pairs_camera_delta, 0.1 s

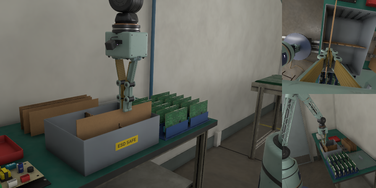R -52 37 847, -2 97 24, -72 -18 67, 2. Base. Camera 1160, 2 -97 -24

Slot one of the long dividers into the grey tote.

position x=-1 y=+34 z=+7 rotation rx=+0.3 ry=+0.0 rz=+0.2 grip=-2 | base forward=+0 left=+0 turn_left=+0.0
